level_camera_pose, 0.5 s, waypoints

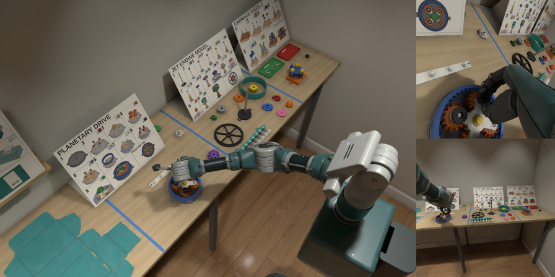R -102 1293 809, 0 100 0, 12 0 99, 12, tips 7 35 122, 24 63 125, 6 63 125, -10 43 56, -22 42 51. Base. Camera 1351, 0 79 61, 100 0 0
R475823452500600500512500599012t500500500i500500500m500500500r500500500l500500500 B500500500

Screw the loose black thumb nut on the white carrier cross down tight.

R474823452500600500527500596000t519527488i497484494m500487494l501499501
